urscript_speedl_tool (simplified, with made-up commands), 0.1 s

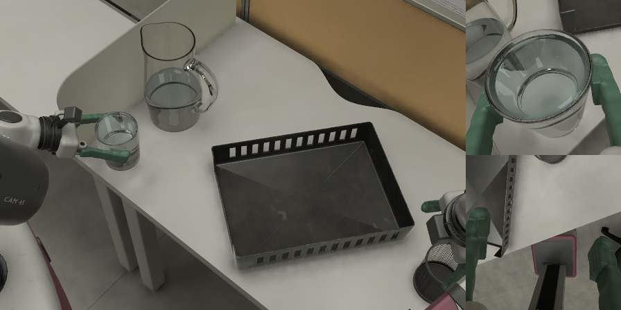R 311 776 389, 5 97 23, 13 22 -97, 100. L -213 985 725, 85 44 28, 31 -1 -95, 84. Camera 1106, 2 82 57, 100 -2 0

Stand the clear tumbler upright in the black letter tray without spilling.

right: speedl(in_tool([0.000, 0.000, 0.000, 0.00, 0.00, 0.00]), a=5)
right: rq_move(0)
left: speedl(in_tool([0.020, 0.000, -0.010, 0.00, 0.00, 0.00]), a=5)
left: rq_move(65)
